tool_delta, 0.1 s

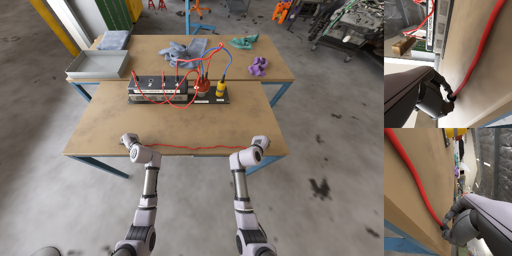R 402 680 283, 71 71 -1, 17 -16 97, 1, tips 12 34 123, 21 57 125, 5 44 69, -11 40 61, -27 37 56. L -368 680 299, -71 71 2, 14 16 -98, 2, tips 13 -35 123, 22 -60 124, 5 -44 70, -11 -40 63, -27 -38 56. Base. Head 0 59. Camera 697, 0 86 51, 100 0 0

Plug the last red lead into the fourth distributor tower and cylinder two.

R500500500500500500499t507520493i498479491m500500497r500500497l500500498 L500500500500500500498t504481494i498518492m500500497r500500499l500500498 B500500500
